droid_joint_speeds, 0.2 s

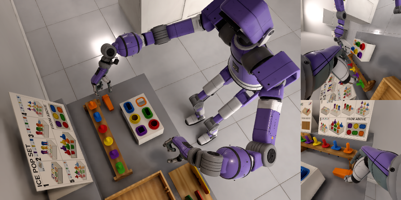R joints 80 28 -28 49 75 -59 -2, 695 -210 75, -3 56 -83, 100 10 3, 29, tips 15 16 124, 15 77 125, 6 44 74, -10 40 66. L joints 81 50 -25 88 97 -84 -92, 581 248 242, 60 -15 -79, 24 97 0, 32, tips 15 -14 124, 15 -80 126, 7 -43 74, -10 -40 66. Torso joints 425. Base. Camera 788 426 1234, -23 -38 -90, -89 45 3

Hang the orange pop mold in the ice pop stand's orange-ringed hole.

[0.03, -0.04, 0.04, -0.22, 0.03, 0.02, 0.03, 0.69, 0.000, 0.000, 0.000, 0.000, 0.000, 0.000, 0.000, 0.000, 0.000, 0.000, 0.000, 0.000, 0.00, 0.00, 0.00, 0.00, 0.00, 0.00, 0.00, 0.66, 0.000, 0.000, 0.000, 0.000, 0.000, 0.000, 0.000, 0.000, 0.000, 0.000, 0.000, 0.000, 0.000, 0.000, 0.000, 0.00]
